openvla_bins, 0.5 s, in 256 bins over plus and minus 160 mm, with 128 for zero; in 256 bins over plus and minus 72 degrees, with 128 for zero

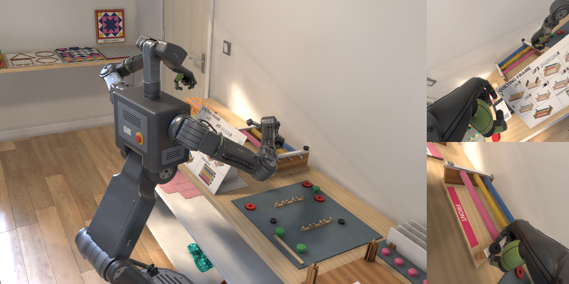R 271 55 2035, -6 90 44, 51 -35 79, 18, tips 16 24 125, 16 69 125, 7 45 70, -10 41 62, -22 41 56. L -137 -248 2054, -5 90 43, -89 15 -42, 16, tips 17 -26 107, 17 -69 108, 6 -44 74, -10 -40 66, -22 -39 60. Base. Camera 1857, 6 -90 -44

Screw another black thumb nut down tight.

128 128 128 128 128 128 1 122 139 128 134 118 127 128 128 128 128 128 128 128 128 128 128 128 128 128 128 128 42 128 128 128 128 128 128 128 128 128 128 128 128 128 128 128 128 128 128
